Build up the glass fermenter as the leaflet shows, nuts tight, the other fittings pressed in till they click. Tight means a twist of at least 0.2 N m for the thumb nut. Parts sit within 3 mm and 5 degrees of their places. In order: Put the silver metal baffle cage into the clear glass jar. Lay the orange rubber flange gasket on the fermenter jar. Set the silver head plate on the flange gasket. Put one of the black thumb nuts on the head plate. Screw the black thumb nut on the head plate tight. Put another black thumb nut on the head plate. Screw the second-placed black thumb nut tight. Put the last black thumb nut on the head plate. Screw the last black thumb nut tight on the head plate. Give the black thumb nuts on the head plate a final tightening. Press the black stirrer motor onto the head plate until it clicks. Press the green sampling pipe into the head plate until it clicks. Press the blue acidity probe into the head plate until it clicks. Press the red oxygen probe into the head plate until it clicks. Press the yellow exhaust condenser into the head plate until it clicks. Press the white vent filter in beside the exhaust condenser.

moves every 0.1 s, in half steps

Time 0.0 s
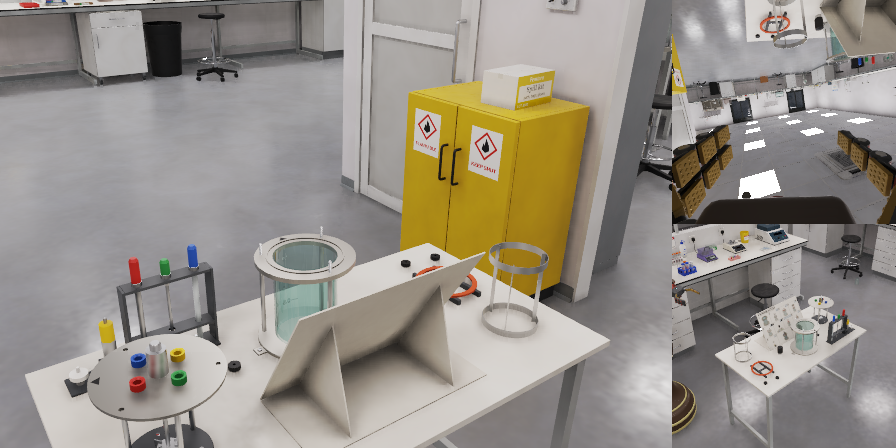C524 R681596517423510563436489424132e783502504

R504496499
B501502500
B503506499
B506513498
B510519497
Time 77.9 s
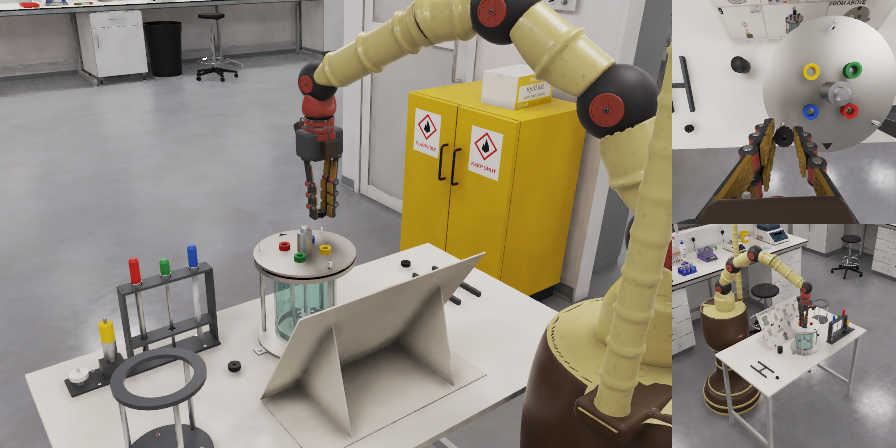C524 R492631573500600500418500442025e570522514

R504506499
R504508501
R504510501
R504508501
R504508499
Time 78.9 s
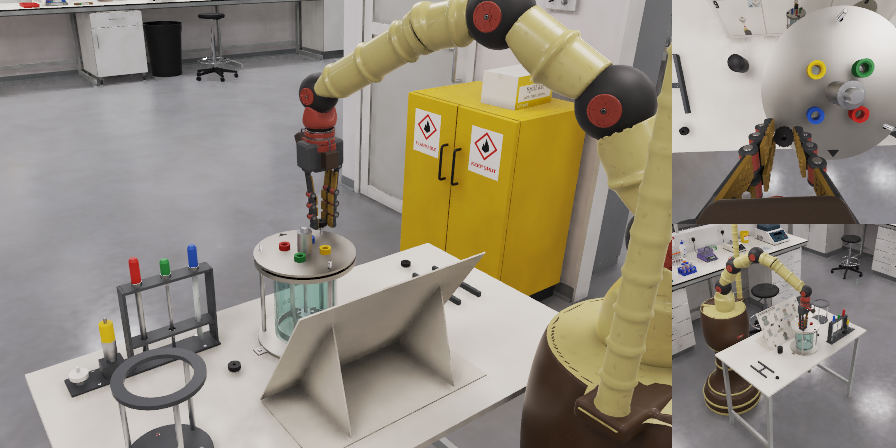C524 R493637574500600500418500442025e568524515

R502508500
R502508498
R502508500
R502508500
R502508500
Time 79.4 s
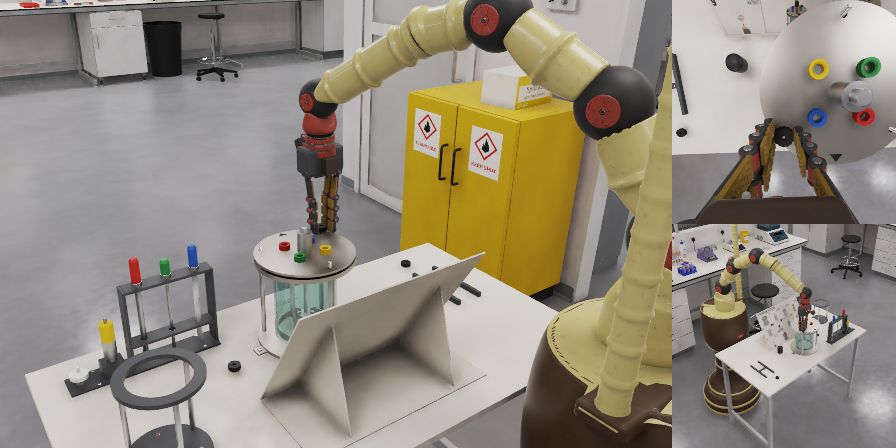C524 R493640573500600500418500442024e568526516

R502506500
hold
hold
R502506500500528500500
R502506500500558500500
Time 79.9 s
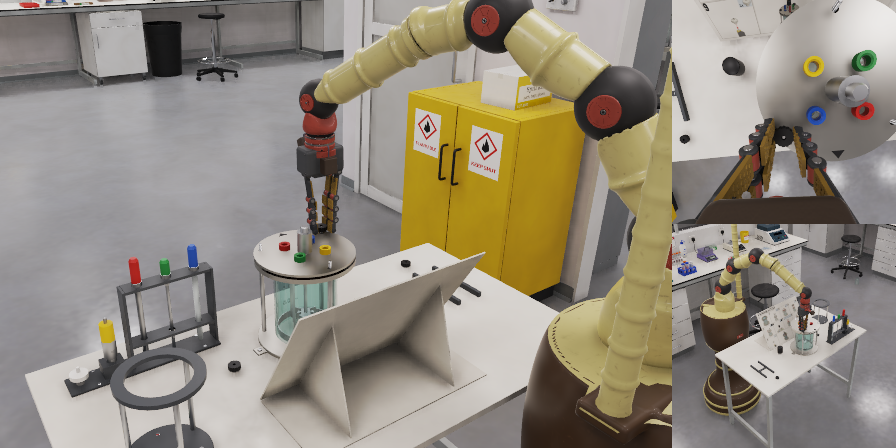C524 R493640574500600500412500453024e567526516

R502506500502586500500
R504506499502604500500
R504506499502614500500
R504506499502616500500
R504506499502616498500
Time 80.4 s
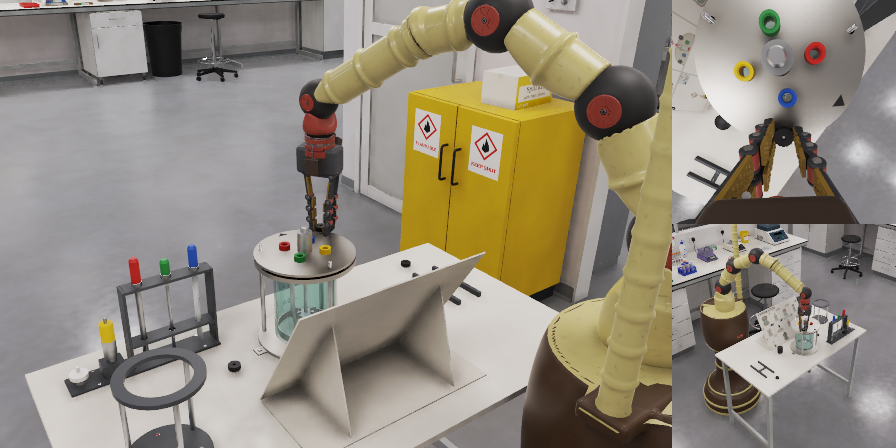C524 R492640574500600501411499546024e567526516

R506506499502616498500
R506504497502616498500
R506504497502618500500
R506504497500618500500
R506504497500616500500
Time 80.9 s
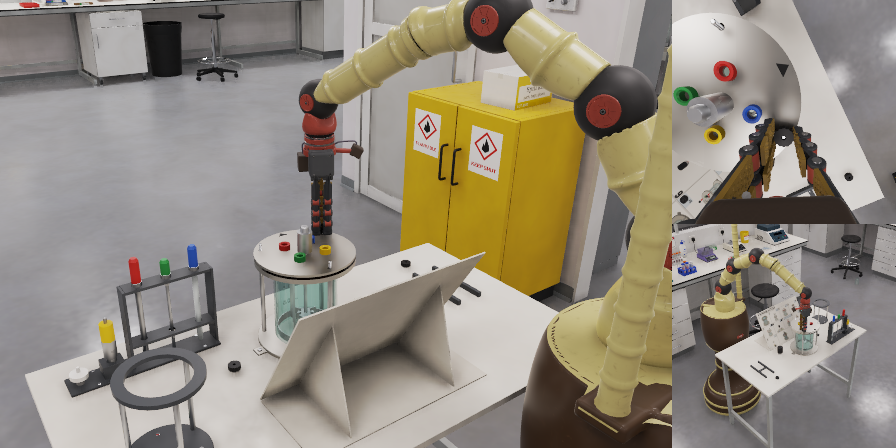C524 R492640574500600500496500600024e567526516

R506504497502616498500
R505504495502616498500
R505504495502616500500
R505504495502616500500
R505504495500616498500
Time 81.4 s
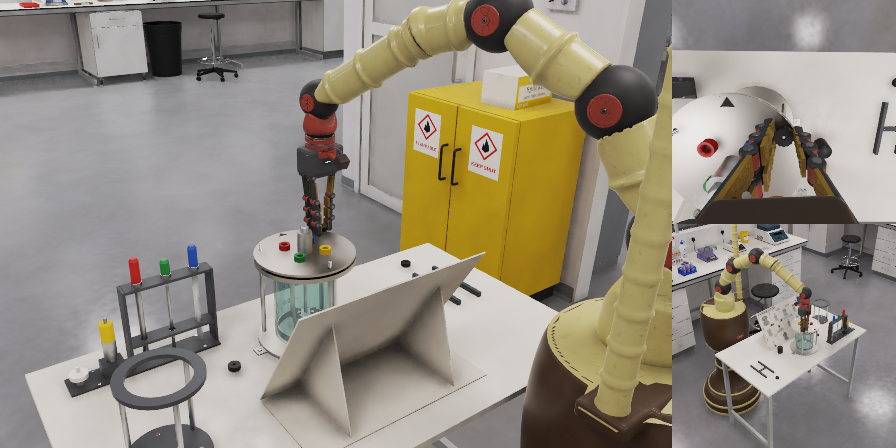C524 R492640574500600501579500562024e568526516

R505504495500616498500
R505504495502616498500
R503504495502616498500
R503504493500618498500
R503504495500618498500
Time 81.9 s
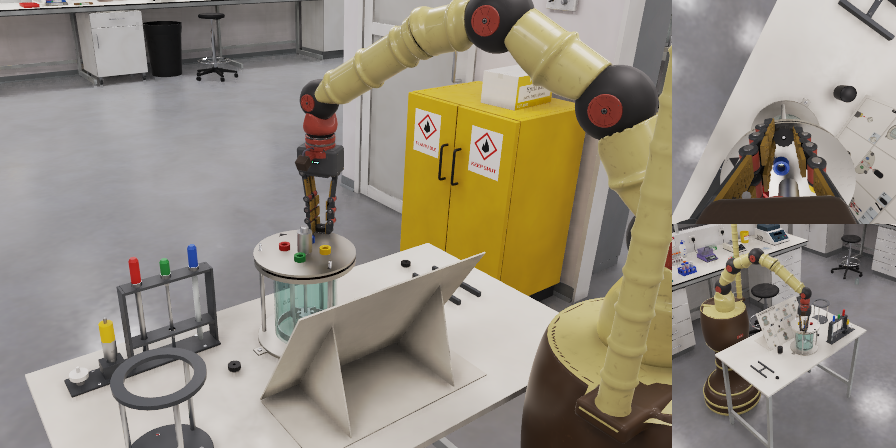C524 R493640574500600500588500453024e568526516

R503504495500616498500
R501504496502616498500
R501504496502616498500
R501504496500616500500
R501504496500616500500
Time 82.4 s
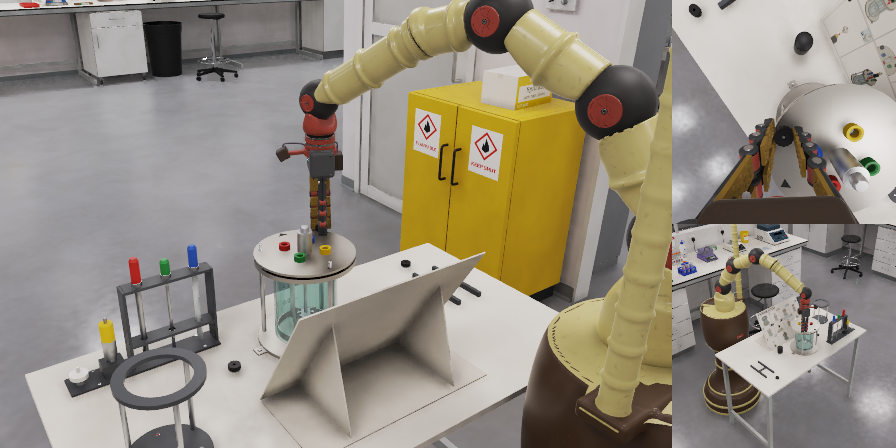C524 R493641574500600500513500401024e567526516

R502504498502608500500
R502502498502570500500
R502502498500528500500
hold
hold
R504496499
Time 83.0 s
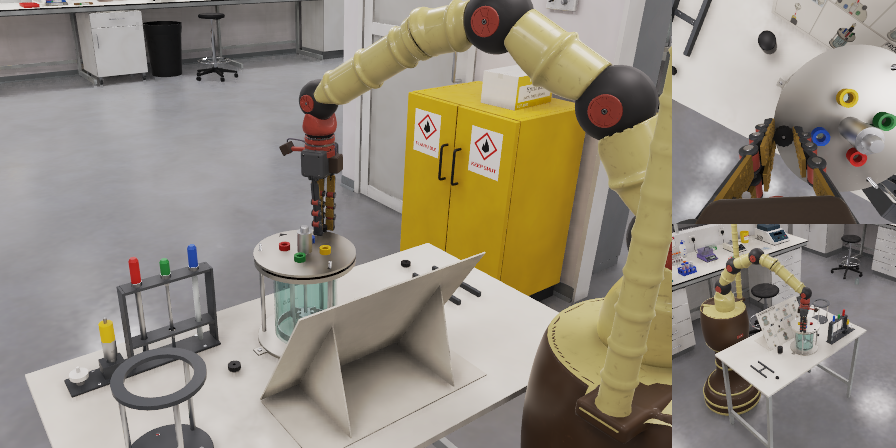C524 R493641574500600500462501407024e567526516

hold
hold
hold
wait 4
R504500497500498500510
R504502497500494500509
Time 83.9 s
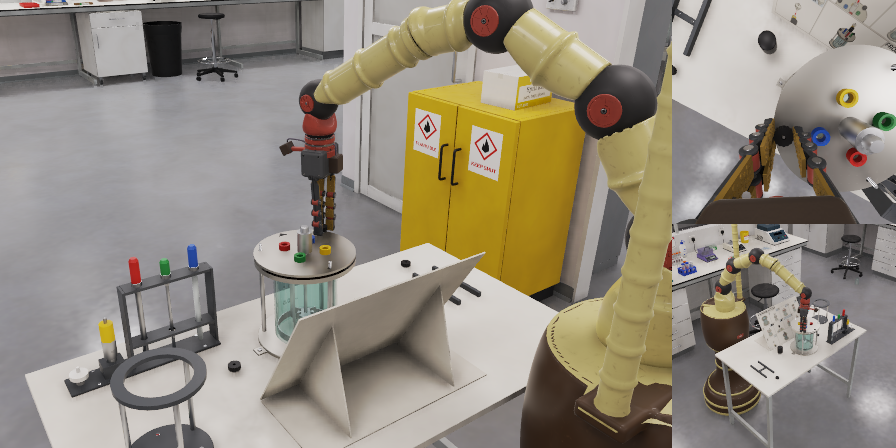C524 R493641574500600501463501407024e568526516

R502502498498486500500
R502502498498472500500
R502498500500436502500
R504496499498402502500
R506496499498386500500
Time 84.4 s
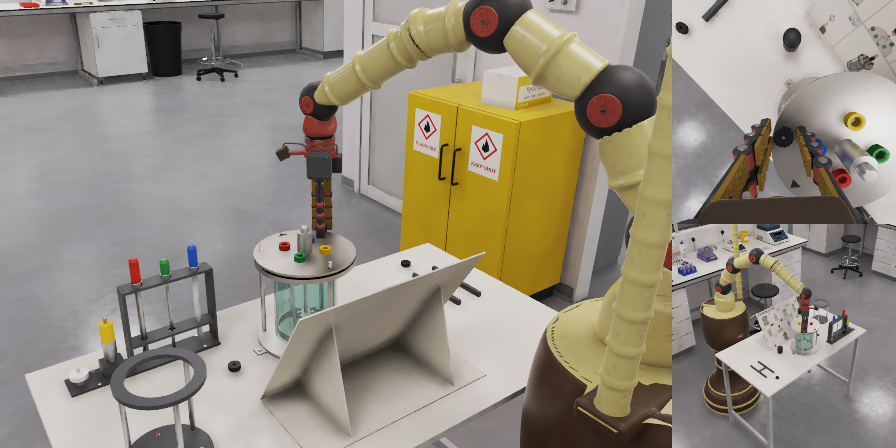C524 R493641574500600500507500400033e568526516

R502496500498382500500
R502498500498380502500
R502498500498380502500
R504498499498382500500
R504496497498382500500
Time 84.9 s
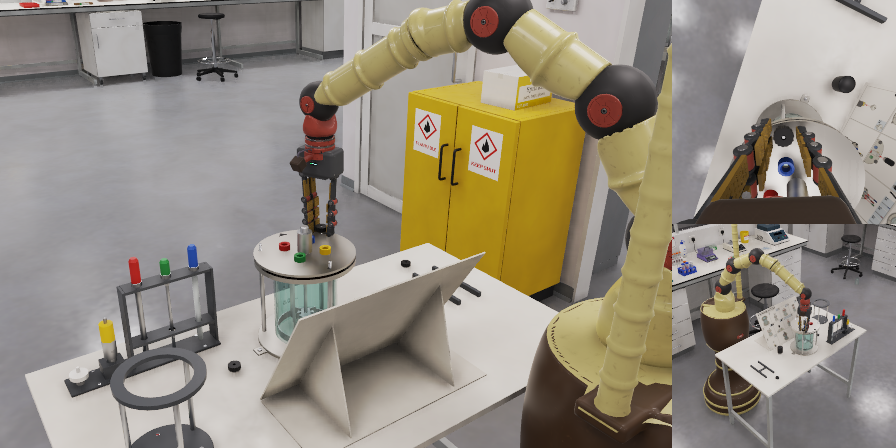C524 R493641574500600500591500459033e567526516

R504498497498382500500
R504498499498382502500
R504498499498382502500
R504498499498380500500
R504496497498380500500
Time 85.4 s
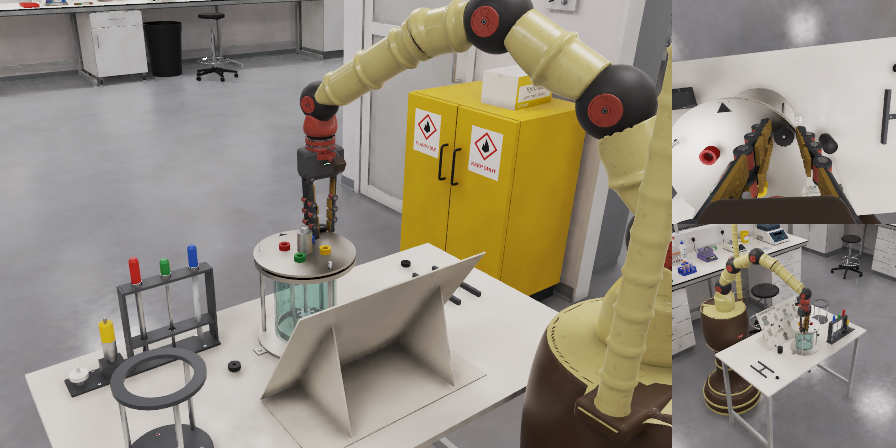C524 R493641574500600500579500562033e568526516

R502498498498382500500
R502498500498382502500
R504496499498382502500
R506496499500382500500
R504496499500382500500
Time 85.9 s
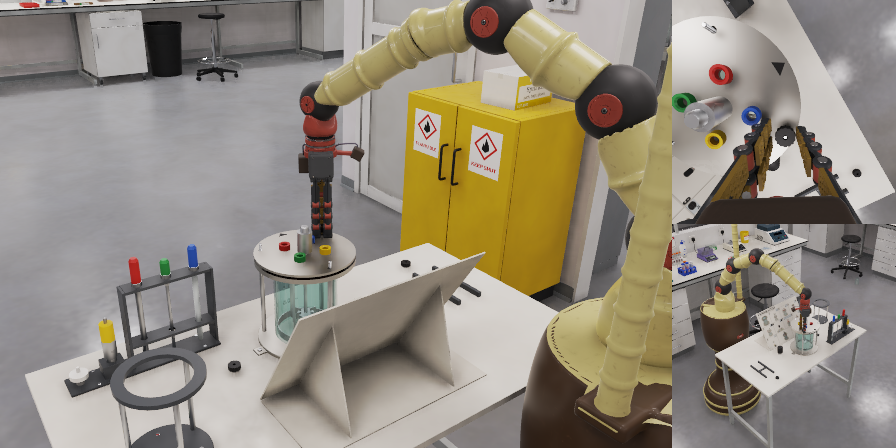C524 R493641573500600500483500598033e568526516

R502496500498382502500
R502498500498382502500
R502498500498380502500
R502496498498380500500
R504496499498382500500
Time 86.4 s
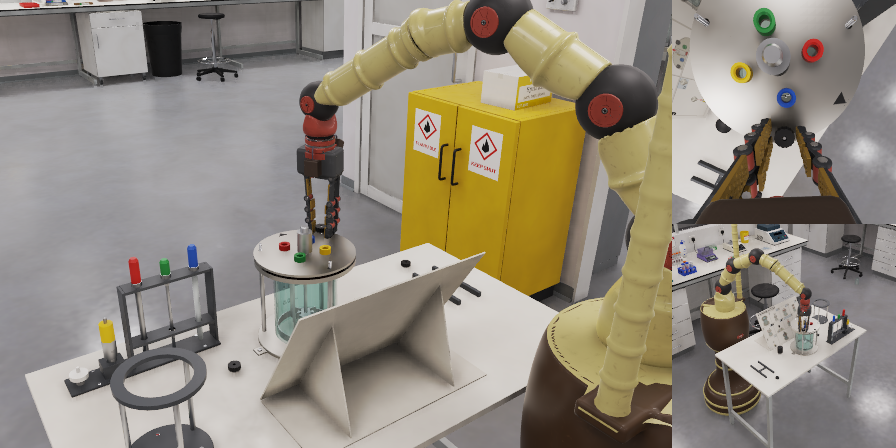C524 R493641574500600500405500530033e567526516

R504498499498382502500
R504498499498382502500
R504498497498390502500
R504496497500430500500
R504496499500474500500
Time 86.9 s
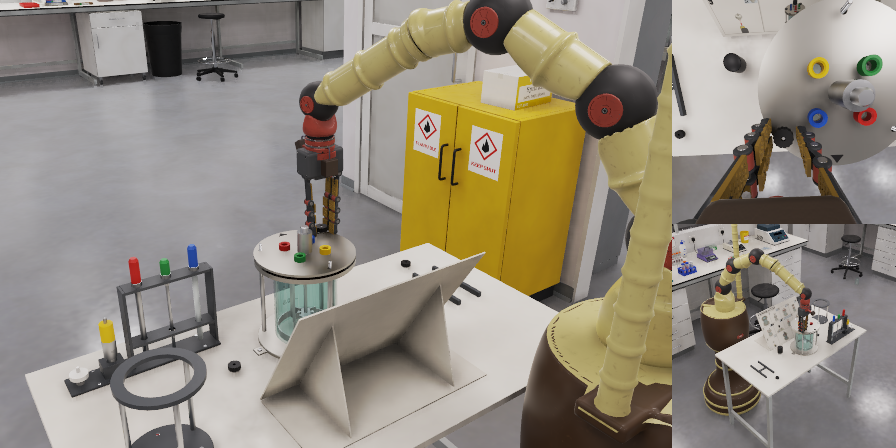C524 R493641573500600500420500441033e568526516

R504496499500496500500
hold
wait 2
R504496499
R506496501
hold
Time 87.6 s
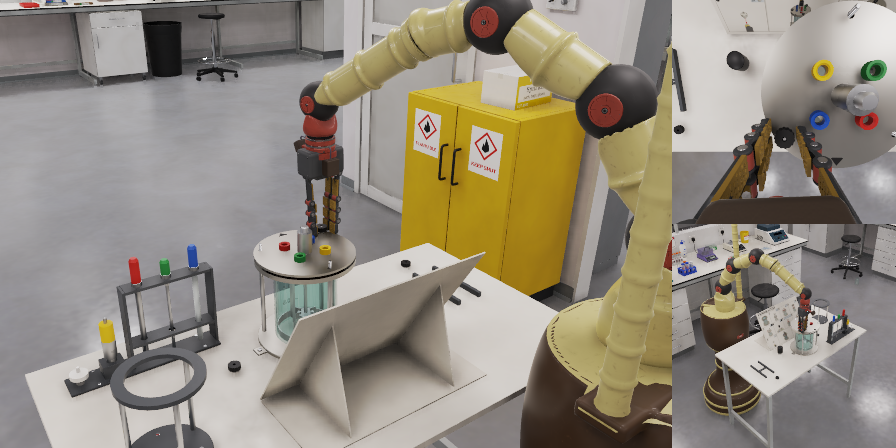C524 R493641574500600500421500439033e568526516

hold
hold
R502496500500502500467
R502498498500504500500
R504498497500508500500
R504498499500514500500
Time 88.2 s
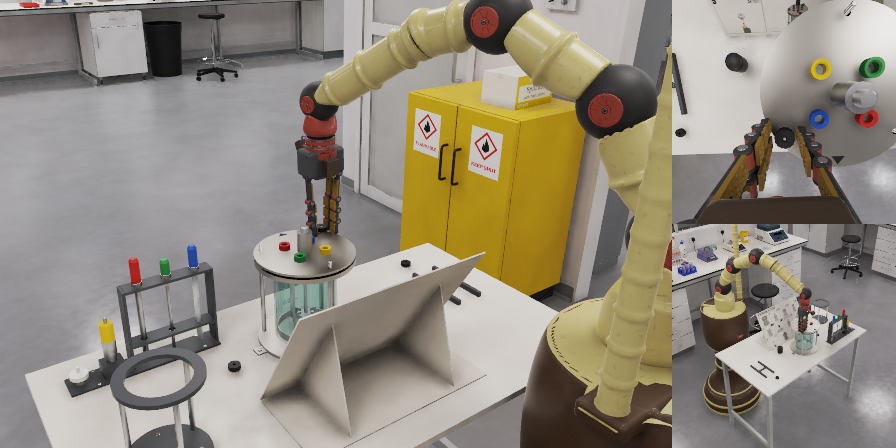C524 R493641574500600500418500443033e568526516

R504498499500534500500
R504498499502558500500
R504498501502584500500
R506498501502598500500
R506498501502582498500
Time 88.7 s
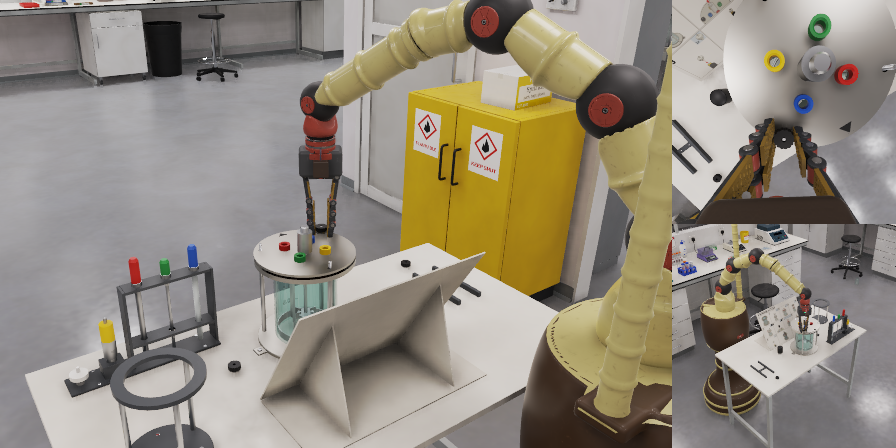C524 R492641573499600500400499504024e568526516

R506498501502558498500
R506498501500544498500
R508498501500540498500
R508498501502538498500
R508498501502538498500
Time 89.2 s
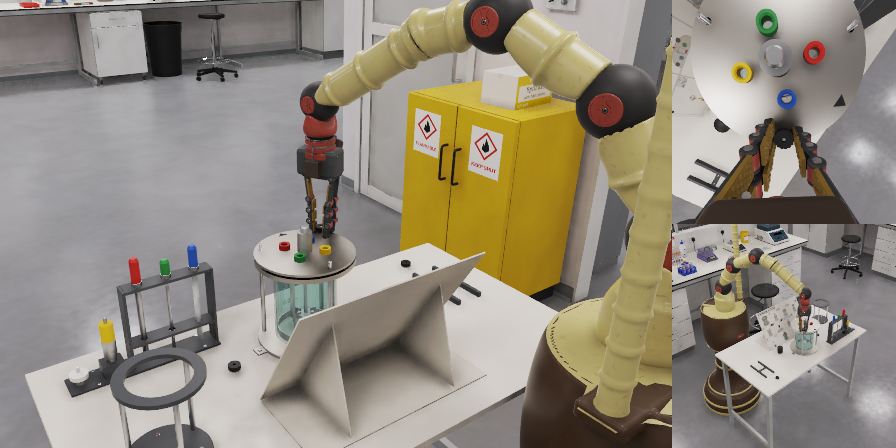C524 R492641573499600500409499541024e568526516

R508498501500538498500
R504496499500500500500
hold
hold
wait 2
R504496499500498500510
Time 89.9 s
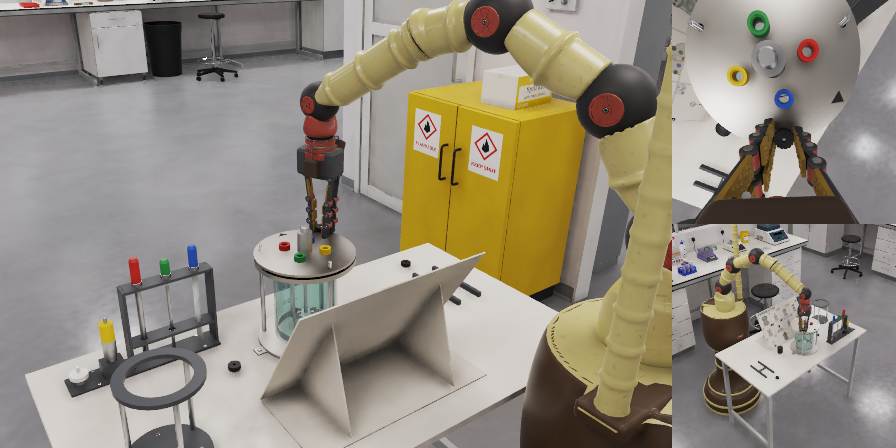C524 R492641573499600500410499544024e568526515

R504496499500498500509
R504496499500494500500
R504496499500486500500
R504496499500472500500
R502496500500448500500
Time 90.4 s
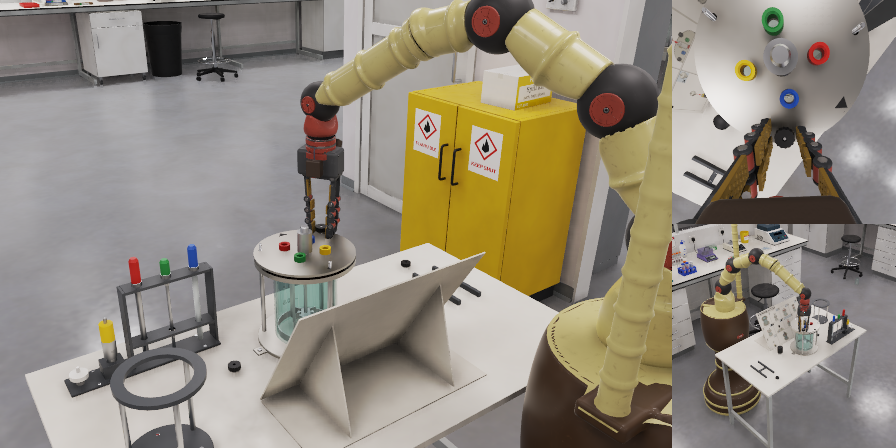C524 R493641573499600500404499530033e568526515

R502498500500424500500
R502498500500412502500
R504498497500410502500
R504496497500410500500
R504496497500416500500
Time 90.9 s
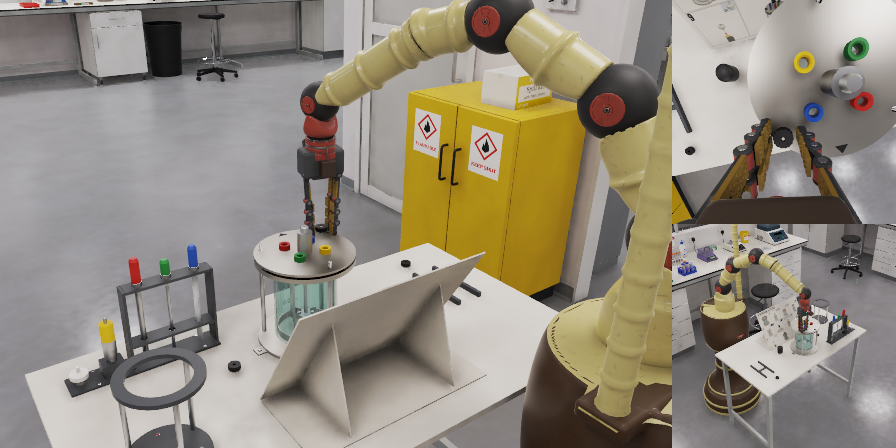C524 R492641573499600501412500452033e568526515

R502496500498446500500
R504496499
hold
hold
R504498499502502502467
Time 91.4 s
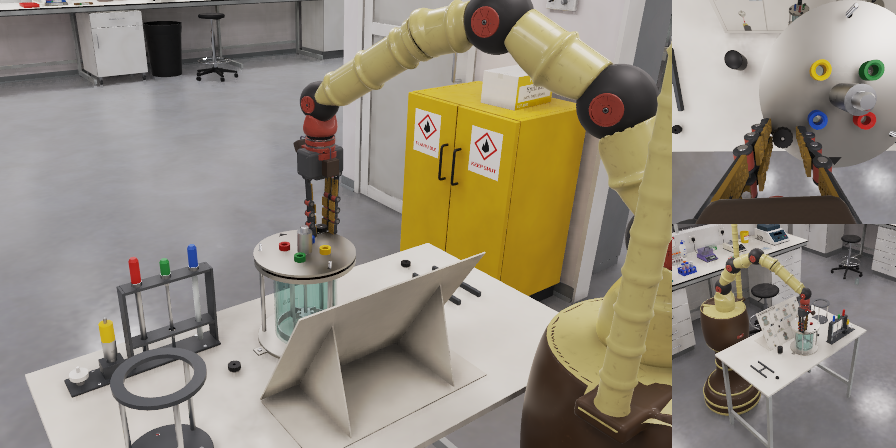C524 R492641573499600500421499439033e568526516

R504498499502504500500
R504498499500508500500
R502498500498514500500
R502498500500534500500
R502498500500560500500
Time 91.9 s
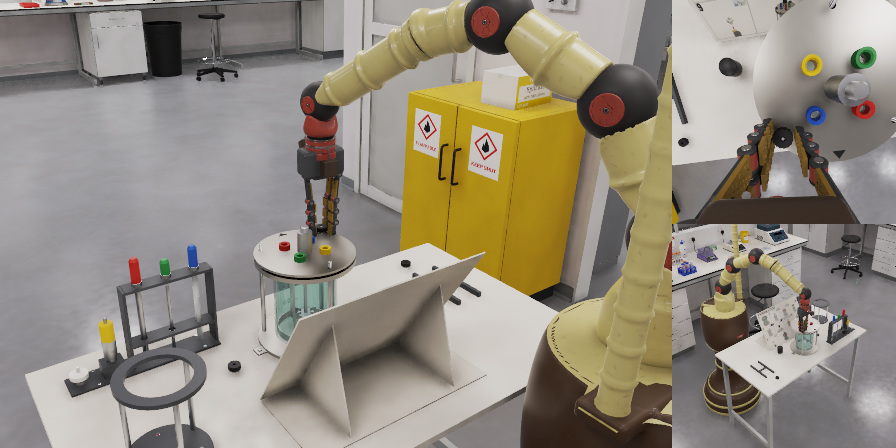C524 R492641574499600500411500455025e568526516

R502498500500586500500
R502498498500604500500
R502498498502612500500
R504498497500610498500
R504498497500584500500
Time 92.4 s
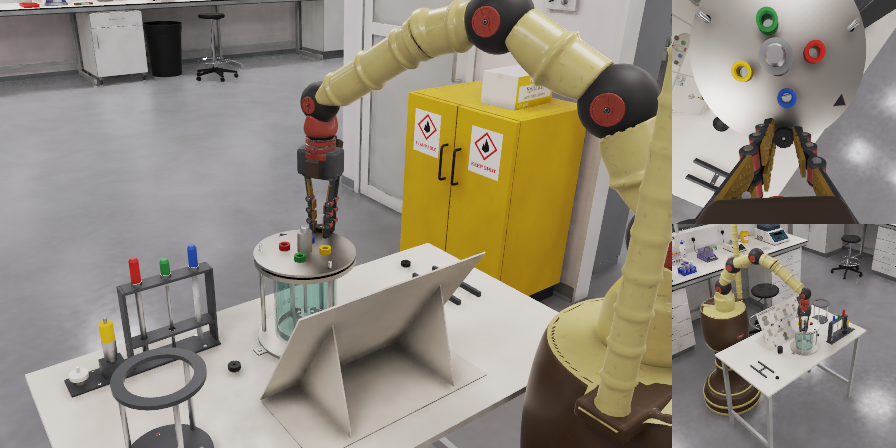C524 R492642574499600501411498545024e568526515

R504498497500556500500
R504496499500474500500
hold
hold
hold
hold
